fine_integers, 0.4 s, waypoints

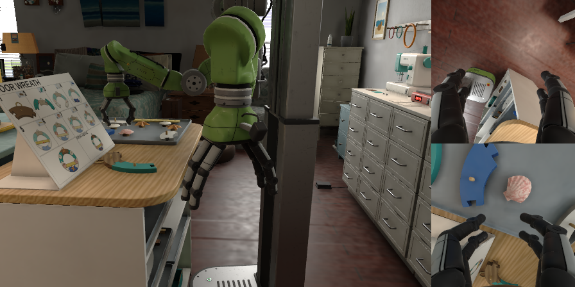R 494 -182 79, -1 1 -100, -96 -27 0, 59, tips 18 -38 146, 18 37 147, -18 37 146, -18 -38 146. L 171 619 120, 0 0 -100, 95 33 0, 126, tips 18 74 147, 18 -74 147, -18 -74 147, -18 74 147. Base. Camera 254 1179 359, -10 -96 -26, -100 10 1
49377,-18203,7891,-24993,18960,158,5877,1844,-3758,14642,1842,3719,14652,-1842,3743,14635,-1842,-3755,14625,17113,61927,11993,18230,25578,18,12610,1842,7401,14657,1842,-7405,14655,-1842,-7405,14655,-1842,7408,14653,0,0,0

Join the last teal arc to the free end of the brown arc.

58765,-24448,7848,-21737,22638,57,5814,1845,-3697,14646,1842,3797,14655,-1842,3821,14638,-1842,-3780,14628,17086,61916,12006,18234,25584,18,12610,1842,7401,14657,1842,-7409,14653,-1842,-7409,14653,-1842,7408,14653,23,-18,0
